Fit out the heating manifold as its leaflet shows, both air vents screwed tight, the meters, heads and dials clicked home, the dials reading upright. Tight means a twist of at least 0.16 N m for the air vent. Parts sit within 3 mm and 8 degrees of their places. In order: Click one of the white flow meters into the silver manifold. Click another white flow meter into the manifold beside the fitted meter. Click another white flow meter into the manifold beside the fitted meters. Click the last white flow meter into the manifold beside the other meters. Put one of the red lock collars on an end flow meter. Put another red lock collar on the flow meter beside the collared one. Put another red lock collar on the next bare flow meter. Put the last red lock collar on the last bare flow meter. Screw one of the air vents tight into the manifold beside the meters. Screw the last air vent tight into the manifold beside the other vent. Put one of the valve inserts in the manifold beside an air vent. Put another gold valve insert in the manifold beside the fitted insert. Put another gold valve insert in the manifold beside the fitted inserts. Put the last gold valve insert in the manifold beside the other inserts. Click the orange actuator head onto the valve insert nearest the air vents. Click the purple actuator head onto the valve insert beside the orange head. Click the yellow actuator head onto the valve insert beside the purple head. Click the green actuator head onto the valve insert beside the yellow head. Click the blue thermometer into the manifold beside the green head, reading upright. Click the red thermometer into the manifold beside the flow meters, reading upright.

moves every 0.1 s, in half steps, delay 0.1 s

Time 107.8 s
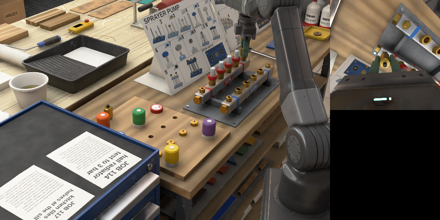C532 R578688660499600500500500400029e583603570

R502498496500608500500
R502498496500610500500
R502498496500610500500
R500498496500610500500
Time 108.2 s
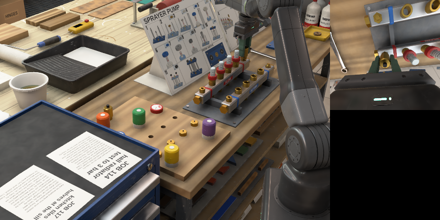C532 R578688660500600500436500423029e583603570

R500498496498610499500
R500498496498610499500
R500498496500612500500
R500498496500612500500
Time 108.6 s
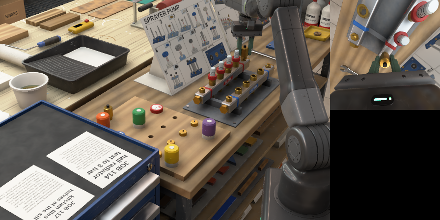C532 R578688660500600500400500504029e583603570

R500498496500610500500
R500498496500610500500
R500498496500610500500
R500498496500610500500
